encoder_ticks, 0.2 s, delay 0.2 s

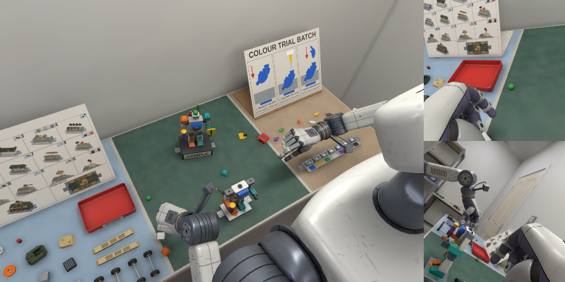R joints 72 68 -122 97 12 55 38, 386 -200 152, 6 71 -70, 6 70 71, 19, tips 15 23 124, 15 71 126, 7 43 74, -10 41 66, -21 39 59. L joints -21 13 -10 137 -13 -79 60, 384 217 117, 19 -24 -95, -78 -63 0, 33, tips 15 -14 124, 15 -80 125, 7 -44 74, -10 -40 66, -21 -39 59. Torso joints 805. Base. Camera 40 340 960, 51 -34 -79, -50 -87 5
2869,2820,661,3154,2181,2677,2475,19,15,23,124,15,71,126,7,43,74,-10,41,66,-21,39,59,1809,2196,1933,3608,1899,1146,2732,33,15,-14,124,15,-80,125,7,-44,74,-10,-40,66,-21,-39,59,805,0,0,2048

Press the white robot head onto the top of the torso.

2869,2820,661,3154,2181,2678,2475,19,15,23,124,15,71,126,7,43,74,-10,41,65,-21,39,59,1928,2191,1864,3522,1767,935,2769,32,15,-15,124,15,-80,125,7,-44,74,-10,-40,65,-21,-39,59,804,0,0,2048
